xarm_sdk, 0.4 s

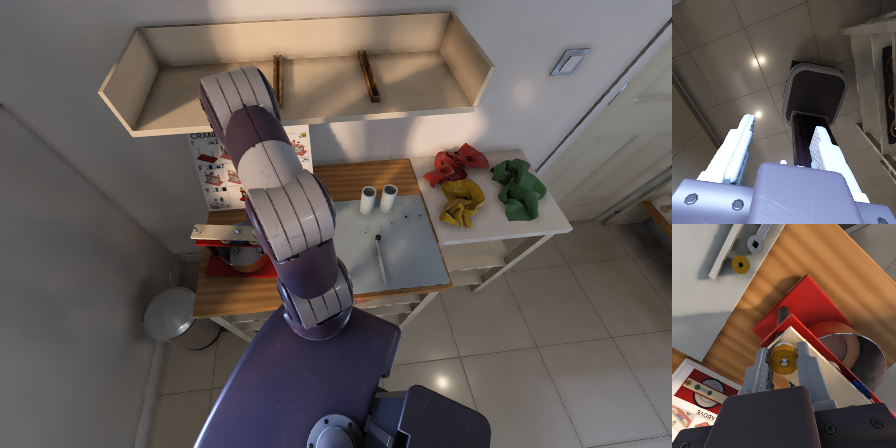R 294 -379 192, -1 0 -100, 23 97 0, 28. L 260 249 293, 0 0 -100, 0 -100 0, 60. Base. Head -67 58. Camera -31 -64 901, 21 -48 -85, -92 -40 0
right.set_servo_cartesian([294.1, -379.3, 191.8, -179.7, -0.5, 166.8])
right.set_gripper_position(249)
left.set_servo_cartesian([260.5, 249.0, 292.8, 180.0, 0.1, 0.0])
left.set_gripper_position(543)
base.move(0.0, 0.0, 0.0)
head.move(-66.5, 58.0)

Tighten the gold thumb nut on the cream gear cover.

right.set_servo_cartesian([294.3, -379.0, 191.9, -179.8, -0.5, 166.9])
right.set_gripper_position(384)
base.move(0.2, 0.0, 0.0)
head.move(-66.4, 58.0)
